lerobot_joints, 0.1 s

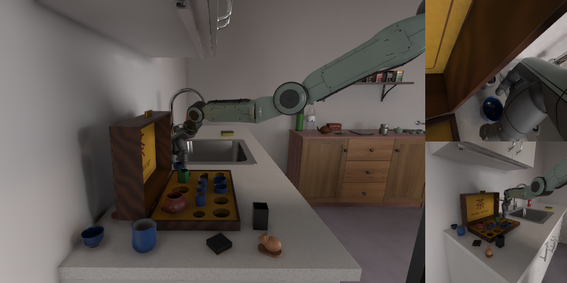R joints 23 52 35 -16 -53 27, 809 -344 39, 0 0 -100, 71 -71 0, 42, tips 20 14 148, 19 98 150, 8 53 89, -14 48 79. Torso joints 737. Base. Camera 628 582 354, 3 -97 -23, -100 -3 0
{"j1.pos": 23.3, "j2.pos": 52.3, "j3.pos": 34.7, "j4.pos": -15.9, "j5.pos": -53.1, "j6.pos": 27.2, "grip.pos": 37, "thumb_x.pos": 19.5, "thumb_y.pos": 14.0, "thumb_z.pos": 148.4, "index_x.pos": 19.4, "index_y.pos": 97.9, "index_z.pos": 149.9, "middle_x.pos": 8.3, "middle_y.pos": 52.8, "middle_z.pos": 89.4, "ring_x.pos": -13.6, "ring_y.pos": 48.3, "ring_z.pos": 79.4, "t1.pos": 737.4, "forward.pos": 0.0, "left.pos": 0.0, "turn_left.pos": 0.0}

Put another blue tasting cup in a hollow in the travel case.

{"j1.pos": 23.3, "j2.pos": 52.6, "j3.pos": 33.8, "j4.pos": -16.1, "j5.pos": -52.4, "j6.pos": 27.5, "grip.pos": 37, "thumb_x.pos": 19.5, "thumb_y.pos": 13.4, "thumb_z.pos": 148.4, "index_x.pos": 19.3, "index_y.pos": 97.4, "index_z.pos": 149.9, "middle_x.pos": 8.3, "middle_y.pos": 52.8, "middle_z.pos": 89.6, "ring_x.pos": -13.6, "ring_y.pos": 48.3, "ring_z.pos": 79.5, "t1.pos": 737.4, "forward.pos": 0.0, "left.pos": 0.0, "turn_left.pos": 0.0}
